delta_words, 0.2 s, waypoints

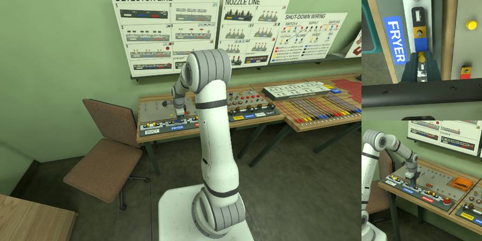R -12 593 582, 0 100 1, -20 -1 98, 13. Camera 627, 0 72 69, 100 0 0

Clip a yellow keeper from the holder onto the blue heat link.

R down 1 open 15
